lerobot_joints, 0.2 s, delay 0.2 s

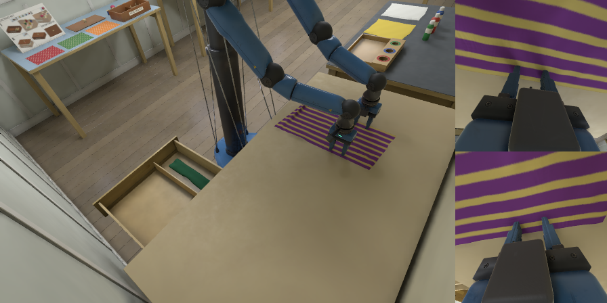R joints -10 33 48 0 -81 -78, 609 -119 813, 0 0 -100, 100 -3 0, 45. L joints -13 41 34 0 -75 -79, 629 89 813, 0 0 -100, -100 3 0, 45. Torso joints 741. Base. Camera 811 -938 1698, -50 45 -74, 76 64 -13
{"right_j1.pos": -10.3, "right_j2.pos": 33.0, "right_j3.pos": 48.4, "right_j4.pos": 0.2, "right_j5.pos": -81.4, "right_j6.pos": -77.9, "right_grip.pos": 47, "left_j1.pos": -12.9, "left_j2.pos": 41.1, "left_j3.pos": 33.8, "left_j4.pos": 0.0, "left_j5.pos": -74.8, "left_j6.pos": -78.8, "left_grip.pos": 47, "t1.pos": 740.7, "forward.pos": 0.0, "left.pos": 0.0, "turn_left.pos": 0.0}

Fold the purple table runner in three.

{"right_j1.pos": -10.4, "right_j2.pos": 31.4, "right_j3.pos": 50.7, "right_j4.pos": 0.2, "right_j5.pos": -82.0, "right_j6.pos": -77.7, "right_grip.pos": 33, "left_j1.pos": -13.0, "left_j2.pos": 38.7, "left_j3.pos": 37.7, "left_j4.pos": 0.0, "left_j5.pos": -76.4, "left_j6.pos": -78.7, "left_grip.pos": 26, "t1.pos": 740.3, "forward.pos": -0.1, "left.pos": 0.0, "turn_left.pos": 0.0}
